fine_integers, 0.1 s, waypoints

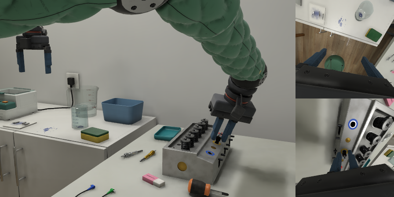R 846 -752 907, 20 33 -92, -40 89 23, 21. L 875 -78 1068, 0 0 -100, 0 -100 0, 110. Camera 33 -846 1182, 91 35 -20, 36 -93 0
84559,-75202,90693,-5505,27912,4168,2091,87486,-7811,106839,-31392,-34,34,11000

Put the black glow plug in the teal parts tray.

84257,-75209,90609,-3928,25034,4573,2092,87569,-7750,106781,-31403,-33,24,11000
